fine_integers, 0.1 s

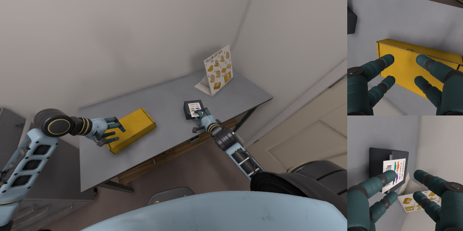R 473 -239 143, 91 7 -41, 40 10 91, 24, tips 19 -20 131, 19 20 131, -19 20 131, -19 -20 131. L 427 178 191, 26 -43 -86, -44 74 -50, 30, tips 18 23 131, 19 -23 131, -19 -23 131, -19 23 131. Base. Head -12 53. Camera 124 -16 654, 59 -13 -80, -21 -98 0
47347,-23867,14257,14049,16171,9798,2395,1854,-2008,13114,1857,2006,13095,-1857,2015,13087,-1857,-1985,13080,42711,17770,19109,-7699,28045,-7555,2992,1839,2298,13123,1857,-2314,13131,-1857,-2324,13063,-1857,2261,13071,0,0,0,-2138,9265

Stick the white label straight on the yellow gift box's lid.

46911,-24753,13680,14609,13739,10157,2356,1854,-2020,13037,1857,2015,13060,-1857,1964,13078,-1857,-2041,13067,42722,17852,19085,-7700,28035,-7569,2974,1840,2276,13091,1857,-2333,13057,-1857,-2347,13064,-1857,2295,13079,-5,6,-4,-2140,9264
